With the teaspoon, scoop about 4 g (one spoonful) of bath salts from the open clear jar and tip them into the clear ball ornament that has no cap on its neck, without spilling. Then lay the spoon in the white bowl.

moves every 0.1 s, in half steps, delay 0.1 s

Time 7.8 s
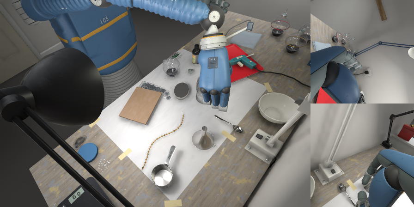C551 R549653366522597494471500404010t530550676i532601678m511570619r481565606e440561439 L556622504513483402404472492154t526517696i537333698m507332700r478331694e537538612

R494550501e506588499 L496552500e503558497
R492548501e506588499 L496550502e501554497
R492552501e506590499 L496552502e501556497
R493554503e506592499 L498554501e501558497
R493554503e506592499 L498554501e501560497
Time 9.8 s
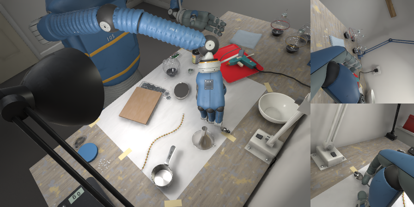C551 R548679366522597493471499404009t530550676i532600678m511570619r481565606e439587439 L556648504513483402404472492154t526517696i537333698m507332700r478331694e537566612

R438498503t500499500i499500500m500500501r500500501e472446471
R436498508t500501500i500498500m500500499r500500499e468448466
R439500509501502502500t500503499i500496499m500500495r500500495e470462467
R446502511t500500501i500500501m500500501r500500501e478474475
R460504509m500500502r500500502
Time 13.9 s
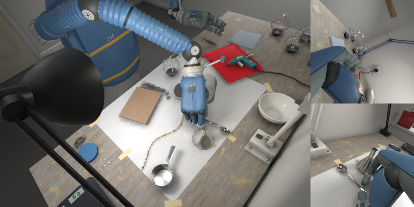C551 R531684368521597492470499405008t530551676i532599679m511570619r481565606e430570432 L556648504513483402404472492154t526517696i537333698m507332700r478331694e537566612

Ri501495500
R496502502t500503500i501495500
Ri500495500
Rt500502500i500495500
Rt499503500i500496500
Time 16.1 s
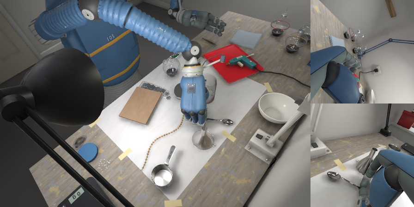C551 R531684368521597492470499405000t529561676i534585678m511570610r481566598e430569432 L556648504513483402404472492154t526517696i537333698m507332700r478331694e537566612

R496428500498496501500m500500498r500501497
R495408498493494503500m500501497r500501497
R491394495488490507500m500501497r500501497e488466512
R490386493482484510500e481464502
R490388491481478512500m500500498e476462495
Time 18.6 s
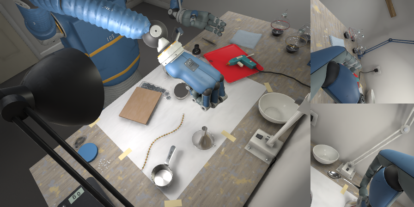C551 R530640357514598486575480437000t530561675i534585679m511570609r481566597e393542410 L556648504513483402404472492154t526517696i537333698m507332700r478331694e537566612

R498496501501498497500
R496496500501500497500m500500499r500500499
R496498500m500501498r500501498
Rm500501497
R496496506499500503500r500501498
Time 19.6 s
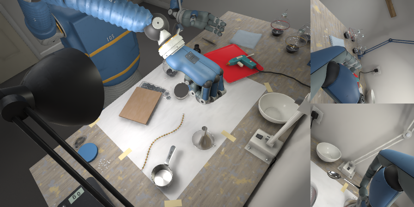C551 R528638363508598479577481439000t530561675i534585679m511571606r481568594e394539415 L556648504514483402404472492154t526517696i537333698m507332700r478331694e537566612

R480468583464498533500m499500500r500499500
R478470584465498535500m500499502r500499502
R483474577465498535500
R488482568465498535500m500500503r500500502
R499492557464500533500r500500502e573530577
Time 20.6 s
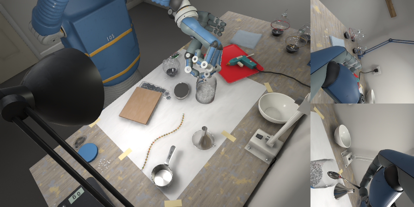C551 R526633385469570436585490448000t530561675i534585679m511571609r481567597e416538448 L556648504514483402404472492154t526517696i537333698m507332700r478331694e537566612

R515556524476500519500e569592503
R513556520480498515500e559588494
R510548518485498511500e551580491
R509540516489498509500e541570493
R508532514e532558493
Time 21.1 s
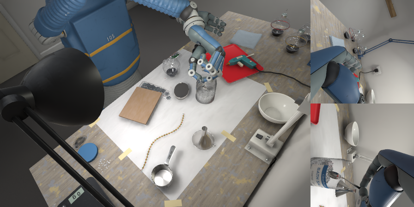C551 R529644390461555426586493449000t530561675i534585679m511571609r481567597e428553449 L556648504514483402404472492154t526517696i537333698m507332700r478331694e537566612

R507528512e524550490
R505524511505500496500e514540472
R502520510510500489500e501532452
R499514503519500483500e485516437
R497508497526500480500e475502432
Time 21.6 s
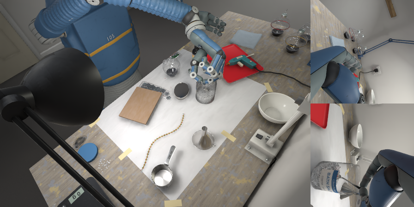C551 R531650392462558428586492449000t530561675i534585679m511571609r481567597e430561442 L556648504513483402404472492154t526517696i537333698m507332700r478331694e537566612

R492500491529500476500e464488433
R488490488531500476500e455480432
R482484484531500476500e447476429
R480478478533500475500e442470432
R475476474533500475500e439468435
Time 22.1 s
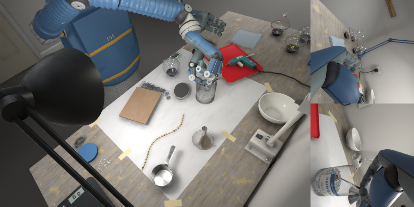C551 R530651391473575440585489448000t530561675i533585679m511571609r481567597e422556431 L556648504513483402404472492154t526517696i537333698m507332700r478331694e537566612

R475478472533500475500e436474434
R473484473531502476500e436486428
R475488472531502476500
R475494472531502476500
R475498474533500475500
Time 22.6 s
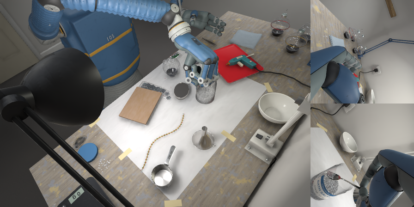C551 R526649386488590458582485445000t530561675i533585679m511571609r481567597e407549416 L556648504513483402404472492154t526517696i537333698m507332700r478331694e537566612

R476502475533500475500
R477506477533500475500
R480510480533500475500e437536425
R483512481534500474500
R484514483534500474500
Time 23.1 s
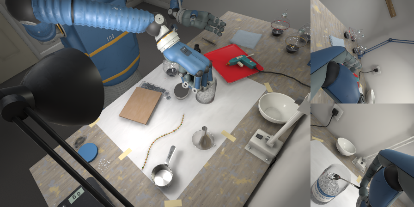C551 R524651383506598479579483442000t530561675i533585679m511571609r481567597e391550401 L556648504513483402404472492154t526517696i537333698m507332700r478331694e537566612

R485514485534500474500
R486514489534500474500
R490514491534500472500
R492512492534502472500
R493512494534500472500e449570444
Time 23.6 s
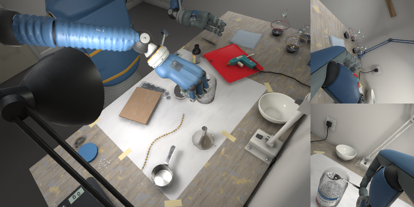C551 R523654382525597503576482438000t530561675i533585679m511571609r481567597e376559387 L556648504513483402404472492154t526517696i537333698m507332700r478331694e537566612

R493510494534500472500
R494510496534500472500
R496510500534500472500
R499508503534500472500
R499508503531500476500
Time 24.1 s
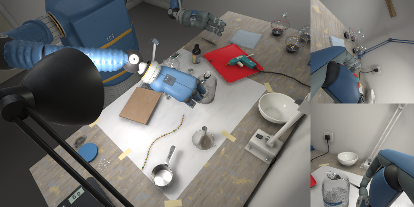C551 R523656382543587524573483433000t530561675i534585679m511571609r481567597e365572377 L556648504513483402404472492154t526517696i537333698m507332700r478331694e537566612

R499506503524500481500
R498502501516500486500
hold
hold
Ri501496498
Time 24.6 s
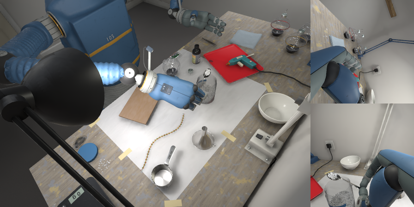C551 R524657383552578536571484431000t530561675i534585679m511571609r481567597e359583372 L556648504513483402404472492154t526517696i537333698m507332700r478331694e537566612

R496498502i501497498m500500499r500500499
Rm500500498r500500498
Rt500502499m500500497r500501497
Ri500497499
hold
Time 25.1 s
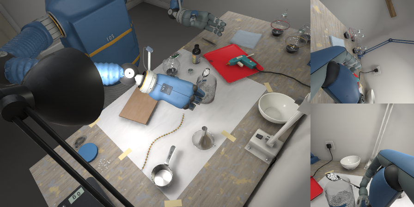C551 R524657383552577536571484431000t530561675i534585678m511571606r481567594e359584371 L556648504513483402404472492154t526517696i537333698m507332700r478331694e537566612

hold
hold
hold
hold
hold
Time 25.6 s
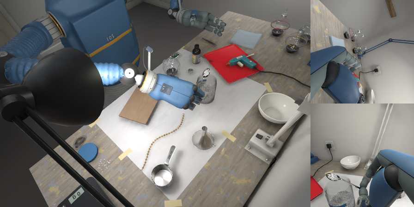C551 R524657383552577536571484431000t529561675i534585679m511571606r481568594e359584371 L556648504513483402404472492154t526517696i537333698m507332700r478331694e537566612

hold
R493494503498502501500
R488492507496502502500
R476486515493504505500
R466482522489504509500t501503499
R454474529484506514500i501496498m500501498r500500498
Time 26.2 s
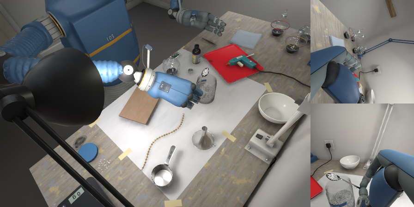C551 R522656385552579533570483430000t529561675i534585679m511571606r481568594e358583371 L556648504513483402404472492154t526517696i537333698m507332700r478331694e537566612

R442470536481508517500t501504499m500501497r500501497
R430466544478508520500t501505498i501495497m500501497
R419464550477510521500i501494497
R414466557475508524500t501506497i501494496m500500498r500500499
R411468561475508524500
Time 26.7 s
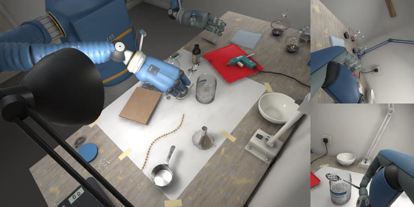C551 R509650392545588517567480428000t529561676i534584679m511572602r481569591e353573374 L556648504513482402404472492154t526517696i537333698m507332700r478331694e537566612

R410472563478506525500t501506498
R410474563482506523500
R410482563484506522500e501438532
R408488564485506522500
R411496565486504519500
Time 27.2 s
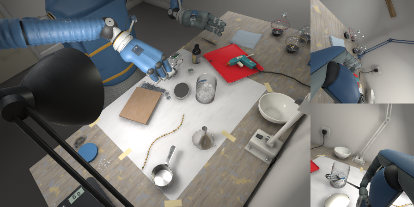C551 R490645404533594501565478427000t529562676i534585679m511572601r481568590e350558380 L556648504513482402404472492154t526517696i537333698m507332700r478331694e537566612

R412500564486504519500
R419506559488504518500
R429508553490504517500t501504498i501495497m500500501e524462529
R441510545491502515500e524472525
R452508536493502514500m500500502r500500501e522478521
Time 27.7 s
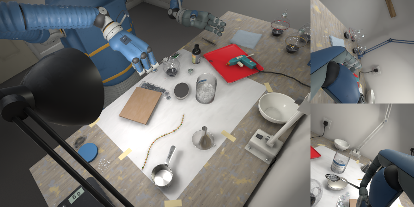C551 R473646416524597491564477427000t529562675i534585679m511572601r481568590e351548387 L556648504513483402404472492154t526517696i537333698m507332700r478331694e537566612

R464508527e520484515
R475504518m500500502r500499502e514490511
R485500511500500504500e511494506
R491500504e508500503
Rt501503499i500497498m500500499r500501499
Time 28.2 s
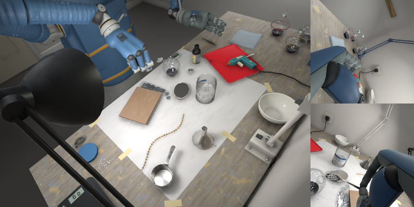C551 R467647420519597488565478427000t529562675i534585678m511572604r481567592e353544390 L556648504513483402404472492154t526517696i537333698m507332700r478331694e537566612

Rt501502500m500499500r500501500
Rr500500501
Rt501502499m500500501
Rm500500501
hold
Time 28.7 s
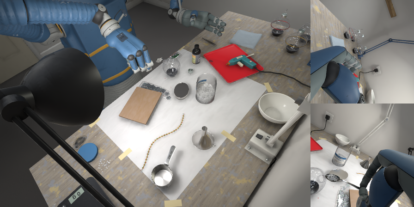C551 R467647420518598488565479427000t529561676i534585678m511571604r481568593e353544390 L556648504513483402404472492154t526517696i537333698m507332700r478331694e537566612

hold
hold
hold
hold
R499500503496502500500
R502504504492504501500
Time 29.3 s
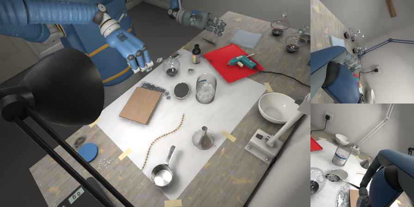C551 R467647420518598488565479427000t529561676i534585678m511571605r481568593e354544390 L556648504513483402404472492154t526517696i537333698m507332700r478331694e537566612

R504512509486506502500
R507514512480506504500
R506506515476506510500
R508494514476504515500m500500501
R508480514476502519500m500500502r500499501
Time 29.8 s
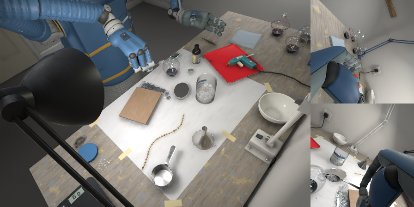C551 R468650421515596478563473427000t529561676i534585678m511571605r481568593e365540396 L556648504514483402404472492154t526517696i537333698m507332700r478331694e537566612

R510472513477500521500m500500502r500499502
R510470513477500523500m500500502r500499503e557472560
R510468513479500522500m500500503e553476557
R510470513481500521500e552482554
R510472513480500520500m499500500
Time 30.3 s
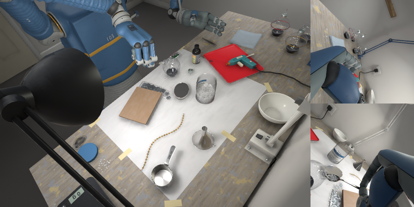C551 R470645423500592462566471431000t530561676i534585678m511571608r481567596e378533409 L556648504514483402404472492154t526517696i537333698m507332700r478331694e537566612

R511474510481500517500i500497499m500500498r500500499
R509476511483498516500r500501498
R509478511485498515500m500500498
R507482512486498513500
R507484512488500512500
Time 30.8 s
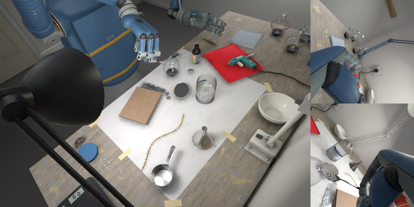C551 R472640425488586450570472435000t530561676i534584679m511571607r481567594e386529420 L556648504514483402404472492154t526517696i537333698m507332700r478331694e537566612

R507484510488500512500
R508484509488500512500
R508484509488500512500e537504534
R508486509488500512500e536506532
R507486512488500512500e536508532
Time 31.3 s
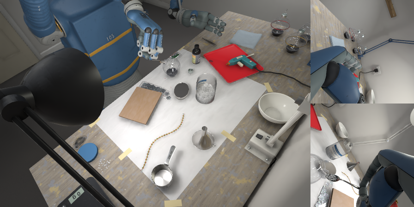C551 R474637426480580443573473437000t530561676i534584679m511571606r481567594e392527429 L556648504514483402404472492154t526517696i537333698m507332700r478331694e537566612

R507488512488498512500
R507486512488498512500
R509486511488500512500
R508486509488500512500
R509488511488500512500
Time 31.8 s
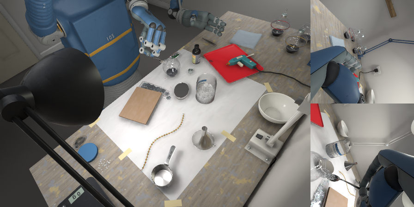C551 R475634428473572436576475439000t530561676i534584679m511571606r481567594e398527436 L556648504514483402404472492154t526517696i537333698m507332700r478331694e537566612

R509488511488498512500
R509488511488498512500
R509488511487500510500
R510490513487500510500
R510490513488500512500e535518535
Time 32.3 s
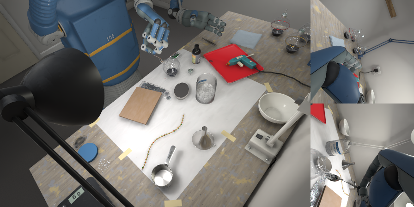C551 R478631430466563430578477441000t530561676i534584679m511571606r481567594e404528444 L556648504514483402404472492154t526517696i537333698m507332700r478331694e537566612

R510490513488498512500
R512490512486498513500
R514492516485498515500t501503499r500500499
R516490517483500516500m500500499
R518490521482500519500
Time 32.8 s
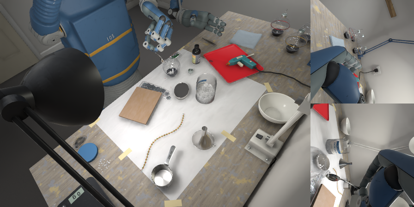C551 R480629433461553425580479444000t530561676i534584679m511571606r481567594e410530452 L556648504514483402404472492154t526517696i537333698m507332700r478331694e537566612

R518490521482500519500e545530552
R518492521482498519500
R517494519481498517500
R514494518483498516500m500500501r500500501e542540532
R514492516484498514500m500500502e542544510
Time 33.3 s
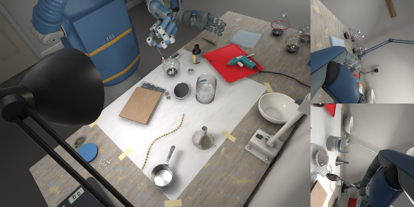C551 R484627436454537419582484446000t530561676i534584679m511571605r481567593e418535463 L556648504514483402404472492154t526517696i537333698m507332700r478331694e537566612

R509488511489498509500r500499502e530536498
R502482505m500500502
R495472498500500500500m500500502r500499502
R489462496505500496500r500500501
R488462492508500492500t501502499m500500499r500501499
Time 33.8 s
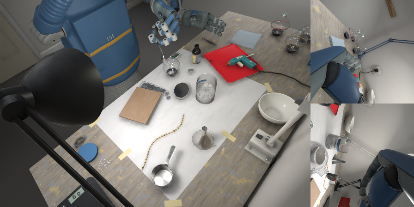C551 R487624438452527417584486447000t530561676i534584679m511570608r481566596e422539464 L556648504513483402404472492154t526517696i537333698m507332700r478331694e537566612

R488468492508500492500r500501498
R491480495t501503499m500501498
Rr500500499
Rm500500499r500500499
R497496499t501502499m500500499
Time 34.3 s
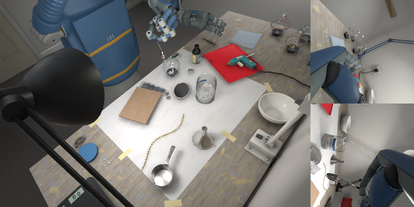C551 R485619437454533418583485447000t530561676i534584679m511571606r481567594e417535461 L556648504513483402404472492154t526517696i537333698m507332700r478331694e537566612

R497496499
hold
R500496496502500499500
R507492490501498497500e505508487
R521486478505496496500
R536478462506492493500
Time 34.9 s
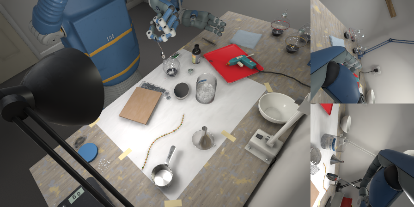C551 R486619437453533418583485447000t530561676i534584679m511571605r481567594e417535460 L556648504513483402404472492154t526517696i537333698m507332700r478331694e537566612

R554472444509488490500e486496458
R568466431511484484500t501503499e480496445
R578464420512482482500e478500435
R585468415514480481500m500500501r500500501e481504432
R588476411513478479500m500499502r500500502e485512430
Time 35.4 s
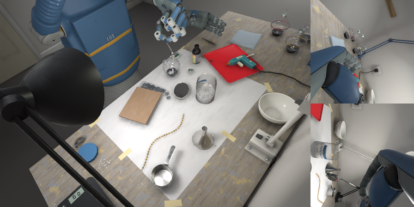C551 R498614426462541417586482452000t530561676i534584679m511571605r481567594e413534451 L556648504514483402404472492154t526517696i537333698m507332700r478331694e537566612

R590486411512478477500m500499503r500499502e489518430
R590494411512480477500r500499502e494526431
R588500411512480477500m500500502e496532432
R589504409511480475500r500500501e498538431
R590506411511480475500e501542432
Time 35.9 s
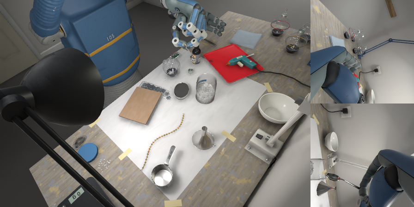C551 R520613405479554418588474461000t530561676i534584679m511570608r481566596e410538435 L556648504514483402404472492154t526517696i537333698m507332700r478331694e537566612

R590508411510480474500e503548433
R590512411510480474500e507554436
R592516410510480474500e510560439
R592518412510480472500e514566442
R592520412510480472500e519572444
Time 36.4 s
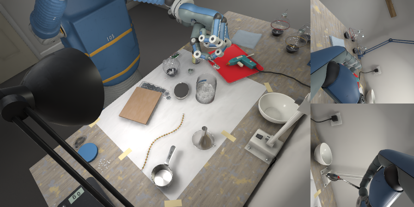C551 R538616388496562421587464467000t530561676i534584679m511570609r481566597e411546426 L556648504514483402404472492154t526517696i537333698m507332700r478331694e537566612

R592524412508482473500e521578449
R592530416507482475500e530586459
R592536421503482477500t501504499i501496498e538594468
R591548428500484480500t501505498i501495497m500501498r500500499e544602481
R590558432497484484500m500501497r500501498e556612493
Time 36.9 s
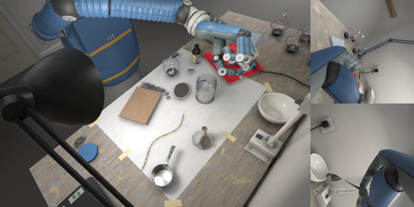C551 R560622371513566426584453473000t530561676i534584679m511570609r481566597e416560417 L556648504514483402404472491154t526517696i537333698m507332700r478331694e537566612

R587566440494486485500t501506498i501494497m500501497r500501497e562622508
R583572446493488488500m500500497r500501497e563630520
R572576455493490488500
R557578466493490490500t501504499i501496498
R543580479t501503499m500500502r500499501
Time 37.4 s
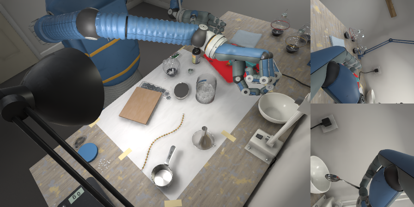C551 R579637357522564427583448479000t530562676i534584679m511571604r481568593e428582419 L556648504514483402404472491154t526517696i537333698m507332700r478331694e537566612

R530584489m500499503r500499503
R523582497m500499504r500499503
R516576502
R511562504
R505546507
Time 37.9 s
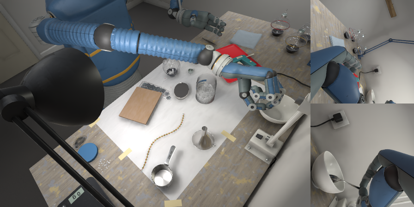C551 R587654354525563426582446482000t530562676i534584679m511570608r481566596e435601424 L556648504514483402404472492154t526517696i537333698m507332700r478331694e537566612

R500530504m500500501r500500502
R498518505
Rr500500501
R493502503499500498500m500501498r500500498
Ri500497498r500501497
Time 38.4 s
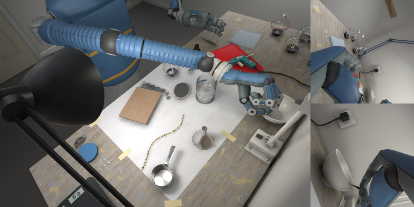C551 R588661355526562426582445483000t530562676i534584679m511570609r481566598e437608428 L556648504514483402404472492154t526517696i537333698m507332700r478331694e537566612

Rm500501497
Ri501496498r500501498
hold
Rt501502499i501497498
Rt500501500i500499500r500500501
Rt500499500i500501500
